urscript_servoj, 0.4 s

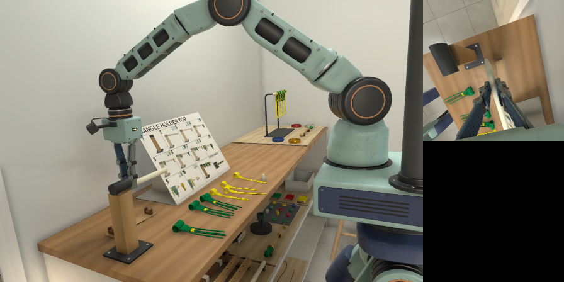R joints -26 45 -12 76 10 59 106, 598 188 150, 1 1 -100, 100 -6 1, 15. Torso joints 369. Base. Camera -19 772 423, 49 -85 -21, -87 -48 -8
servoj([-0.4459, 0.7819, -0.2086, 1.3302, 0.1747, 1.0334, 1.8417])
rq_move(228)
set_torso([0.369])
set_base([0.000, 0.000, 0.0000])

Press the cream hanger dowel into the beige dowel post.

servoj([-0.4663, 0.5846, -0.2122, 1.5845, 0.1418, 0.9819, 1.7782])
rq_move(255)
